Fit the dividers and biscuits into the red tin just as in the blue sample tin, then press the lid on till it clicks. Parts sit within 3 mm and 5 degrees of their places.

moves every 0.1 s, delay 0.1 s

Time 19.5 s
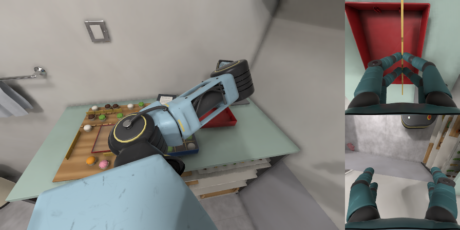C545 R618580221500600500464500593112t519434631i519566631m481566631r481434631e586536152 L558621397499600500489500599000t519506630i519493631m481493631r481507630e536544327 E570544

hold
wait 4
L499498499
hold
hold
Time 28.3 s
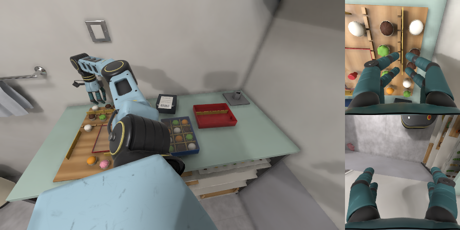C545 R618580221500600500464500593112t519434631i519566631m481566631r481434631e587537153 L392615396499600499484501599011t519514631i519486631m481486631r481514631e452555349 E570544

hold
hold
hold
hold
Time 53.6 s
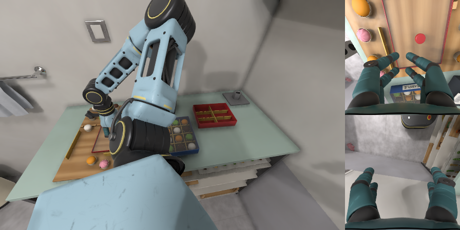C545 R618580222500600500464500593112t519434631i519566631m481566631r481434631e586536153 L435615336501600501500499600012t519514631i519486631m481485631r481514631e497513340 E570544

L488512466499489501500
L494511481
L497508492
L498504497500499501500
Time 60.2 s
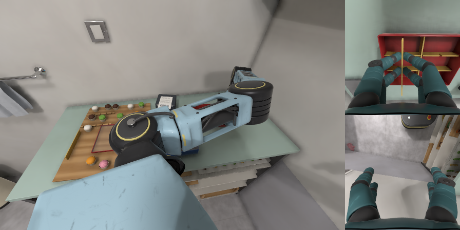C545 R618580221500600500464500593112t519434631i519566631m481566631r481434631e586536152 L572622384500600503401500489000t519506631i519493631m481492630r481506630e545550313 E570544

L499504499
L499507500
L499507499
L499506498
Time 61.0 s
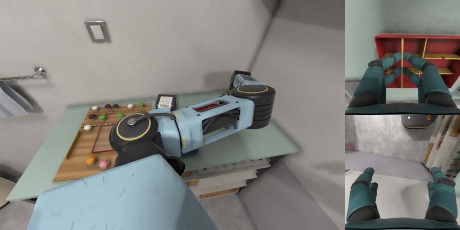C544 R618580221500600500464500593112t519434631i519566631m481566631r481434631e585536153 L572626384500600504401500489000t519506631i519493631m481492630r481506630e545552313 E570544

L498502500498500500500
hold
hold
hold
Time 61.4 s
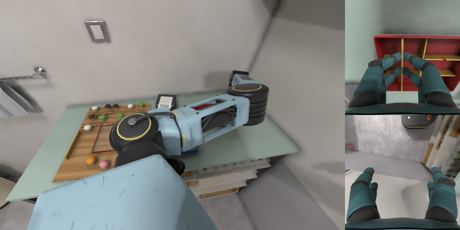C545 R618580221500600500464500593112t519434631i519566631m481566631r481434631e585536153 L572627384500600500401500489000t519506631i519493631m481492630r481506630e544553315 E570544

hold
L499500499
L499502499
L499505499
L499508500
L499510500
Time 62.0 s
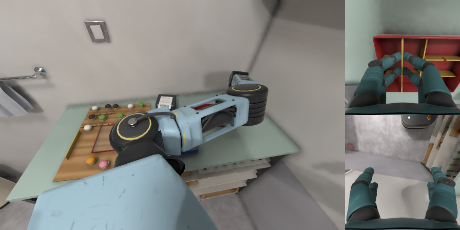C545 R618580221500600500464500593112t519434631i519566631m481566631r481434631e585536153 L572628384500600500401500489000t519506631i519493631m481492630r481506630e544553315 E570544

L499511499500500499500
L499512499
L499512499
L499510499
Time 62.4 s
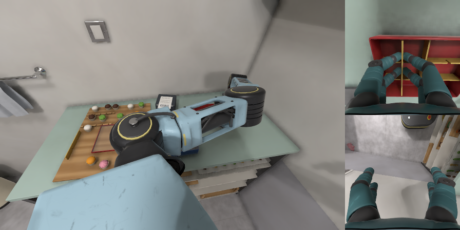C545 R618580221500600500464500593112t519434631i519566631m481566631r481434631e585536153 L572632384500600500401500489000t519506631i519493631m481492630r481506630e544555316 E570544

L499506499
hold
hold
Lt500493497i500513494m500511495r500490495
Lt500498499i500504498m500504498r500496498
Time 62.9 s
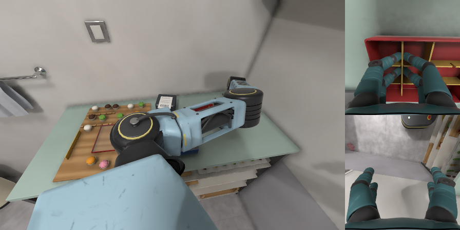C545 R618580221500600500464500593112t519434631i519566631m481566631r481434631e586536153 L572634384501600500401501489000t519507631i519493631m481492630r481506630e544557317 E570544

Lt500501500i500499500m500499500r500501500
Lt500503500i500497500m500497500r500503500
Lt500505500i500495500m500495500r500505500
Lt500506500i500494500m500494500r500506500
Li500496500m500496500
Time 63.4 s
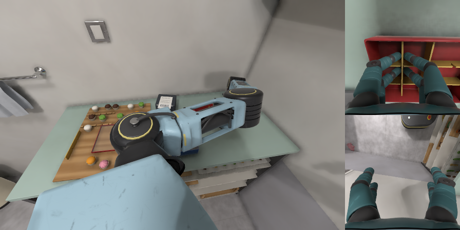C545 R618580221500600500464500593112t519434631i519566631m481566631r481434631e586536153 L572634384501600500401501489005t519511631i519489631m481489631r481510631e544557316 E570544

hold
hold
L499497499
L499494500
L499483500
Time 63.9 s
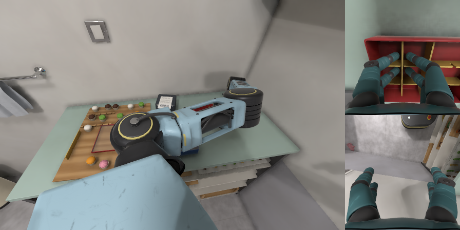C545 R618580221500600500464500593112t519434631i519566631m481566631r481434631e585536153 L572634384501600500401501489012t519514631i519486631m481486631r481514631e544557316 E570544

L498471499
L491462497
L480459494
L460465490
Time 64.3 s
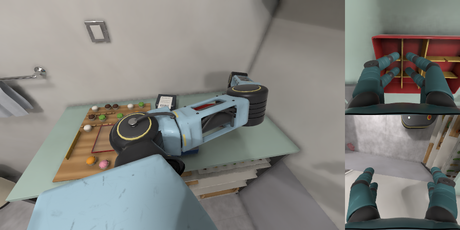C545 R618580221500600500464500593112t519434631i519566631m481566631r481434631e585536152 L571627384501600500401501489012t519514631i519486631m481486631r481514631e544552314 E570544

L441475486e504469476
L426483482
L418488479499499501500
L415490478
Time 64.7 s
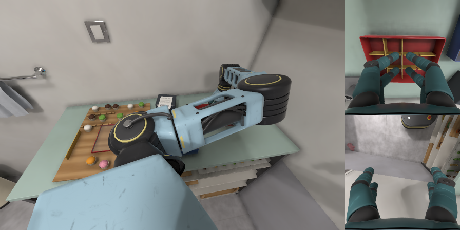C545 R618580221500600500464500593112t519434631i519566631m481566631r481434631e585536153 L555617381502600501401502489012t519514631i519486631m481486631r481514631e546542307 E570544

L415491477
L414492477
L414493476
L413493476e491483512
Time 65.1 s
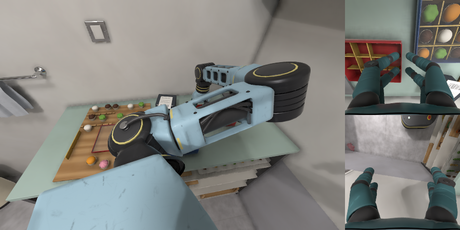C545 R618580221500600500464500593112t519434631i519566631m481566631r481434631e586536153 L528614373502600501401502488012t519514631i519486631m481486631r481514631e545535303 E570544

L413494475e488483519
L413495477499499502500e484485528
L413496478
L412497480
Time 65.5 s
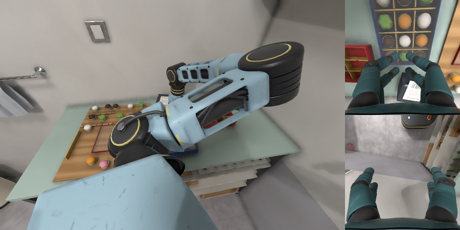C544 R618580222500600500464500593112t519434631i519566631m481566631r481434631e586536153 L500612365502600501401502488012t519514631i519486631m481486631r481514631e541528308 E570544

L412497480
L412498478
L413499476
L413500473
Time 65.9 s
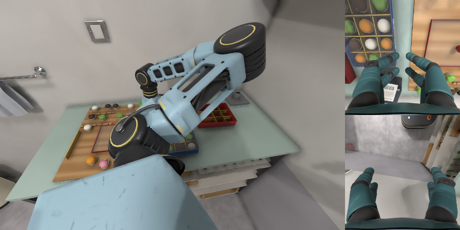C545 R618580221500600500464500593112t519434631i519566631m481566631r481434631e586536153 L472610359501600500401501487012t519514631i519486631m481486631r481514631e531525324 E570544

L413501472500499502500
L413502472
L413502472
L413503472
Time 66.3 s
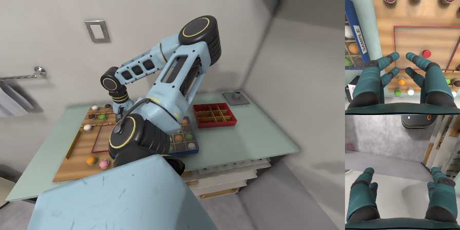C545 R618580222500600500464500593112t519434631i519566631m481566631r481434631e586536153 L444611350501600500401501486012t519514631i519486631m481486631r481514631e512525341 E570544

L413504473
L414505473
L415505474
L415505474500499502500
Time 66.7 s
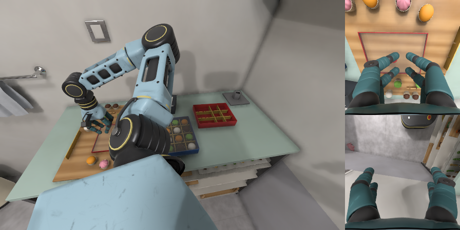C545 R618580222500600500464500593112t519434631i519566631m481566631r481434631e586536153 L416612341501600500401501486012t519514631i519486631m481486631r481514631e486531351 E570544

L415506474
L420508475
L429510478
L449512483
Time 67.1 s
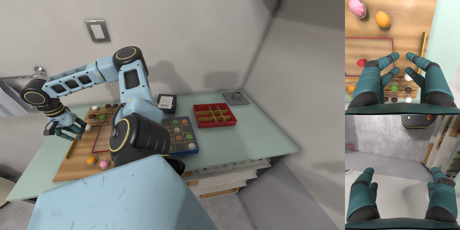C545 R618580222500600500464500593112t519434631i519566631m481566631r481434631e586536153 L389614333501600499401501485012t519514631i519486631m481486631r481514631e461547352 E570544

L469513489
L485510494
L494507497
hold
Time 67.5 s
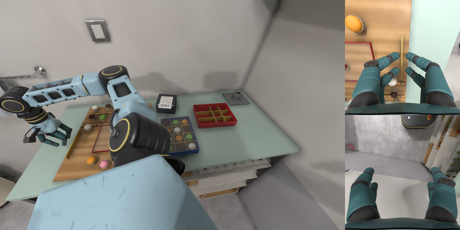C545 R618580222500600500464500593112t519434631i519566631m481566631r481434631e587536153 L376618329501600499401500485012t519514631i519486631m481486631r481514631e450557347 E570544

hold
L499500499
hold
hold
L501504500
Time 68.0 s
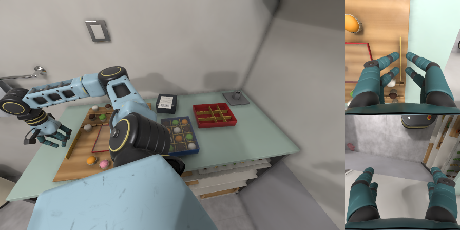C545 R618580222500600500464500593112t519434631i519566631m481566631r481434631e587536153 L376619329500600500401500485012t519514631i519486631m481486631r481514631e449557347 E570544

L502509500
L503519501
L503527501
L502530501500501499500
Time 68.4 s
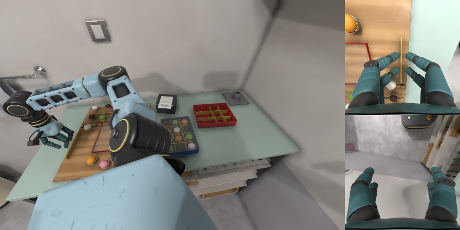C545 R618580222500600500464500593112t519434631i519566631m481566631r481434631e587536153 L376623330500600500401500485012t519514631i519486631m481486631r481514631e450557347 E570544

L502528500
L500519500
L500512499
hold
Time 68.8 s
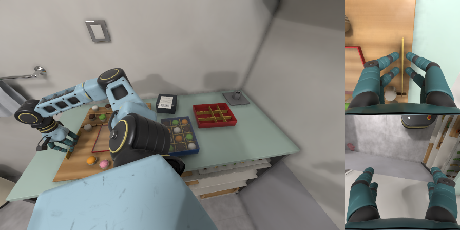C545 R618580222500600500464500593112t519434631i519566631m481566631r481434631e587536153 L377631330501600500401501486012t519514631i519486631m481486631r481514631e449559347 E570544

L500501499
hold
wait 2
L500500499501500501500t500495500i500505500m500504500r500496500
L500501499
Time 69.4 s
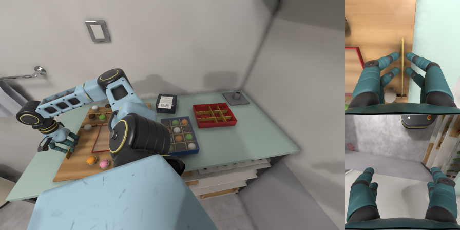C545 R618580222500600500464500593112t519434631i519566631m481566631r481434631e587536153 L377632330500600500401500486012t519514631i519486631m481486631r481514631e449560347 E570544

Lt500495500i500505500
Lt500495500i500505500m500504501r500496501
Lt500495500i500505500m500504501r500496501
Lt500499500i500503500m500504500r500495500
